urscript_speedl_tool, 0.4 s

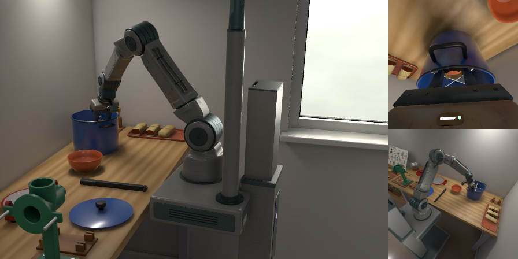R -393 604 1932, -25 91 34, -80 0 -60, 44. Base. Camera 1590, 0 31 95, 100 -1 0

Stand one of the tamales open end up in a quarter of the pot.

speedl(in_tool([0.004, 0.001, 0.006, 0.00, 0.00, 0.00]), a=5)
rq_move(175)
set_base([0.000, 0.000, 0.000])
